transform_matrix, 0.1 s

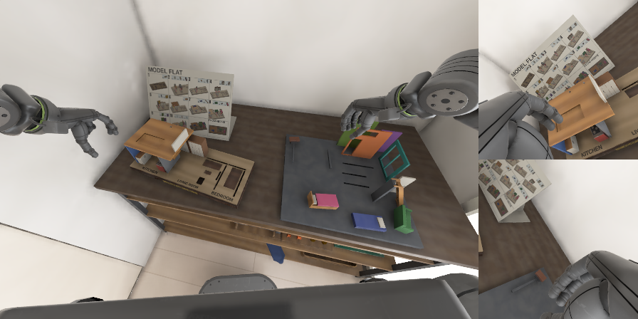R 444 -305 330, 0 0 -100, 98 18 0, 17, tips 13 25 105, 18 54 105, 4 54 105, -11 54 102, -23 56 92. L 442 309 329, -1 0 -100, -99 17 1, 62, tips 13 -2 104, 20 -76 105, 5 -76 105, -8 -34 55, -18 -33 50. Base. Camera 127 -4 641, 61 -3 -79, -6 -100 0
right matrix: -0.177 0.984 -0.003 0.444 0.984 0.177 0.001 -0.305 0.002 -0.002 -1.000 0.330; gripper: 0.017; thumb: 0.013 0.025 0.105; index: 0.018 0.054 0.105; middle: 0.004 0.054 0.105; ring: -0.011 0.054 0.102; little: -0.023 0.056 0.092
left matrix: -0.169 -0.986 -0.006 0.442 -0.986 0.169 -0.001 0.309 0.002 0.005 -1.000 0.329; gripper: 0.062; thumb: 0.013 -0.002 0.104; index: 0.020 -0.076 0.105; middle: 0.005 -0.076 0.105; ring: -0.008 -0.034 0.055; little: -0.018 -0.033 0.050
base: 0.000 0.000 0.000

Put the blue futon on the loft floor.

right matrix: -0.178 0.984 -0.003 0.444 0.984 0.178 0.001 -0.305 0.002 -0.003 -1.000 0.330
left thumb: 0.013 -0.003 0.104; little: -0.017 -0.033 0.050
base: 0.000 0.000 -0.014
